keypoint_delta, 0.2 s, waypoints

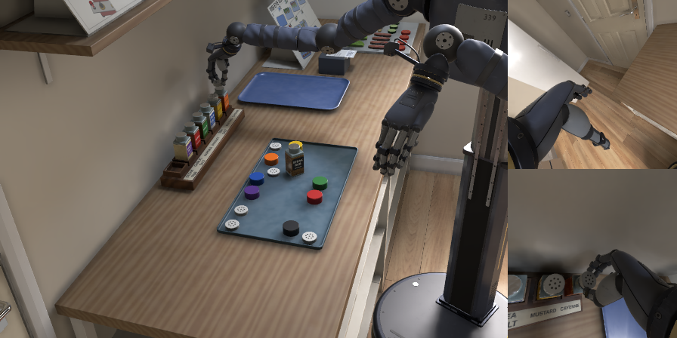R -179 860 1916, 0 100 0, -66 0 75, 29, tips 15 26 124, 25 72 125, 6 70 125, -10 43 56, -22 42 51. L 241 617 981, 0 100 0, 72 0 70, 96, tips 15 12 123, 21 -106 124, 4 -106 125, -13 -107 122, -28 -104 102. Base. Camera 1882, -4 54 84, 100 7 0

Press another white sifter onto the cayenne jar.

R500501500491499511510499488t504528489i496481494m500487495r500500500l500500499 L500500500 B500500500
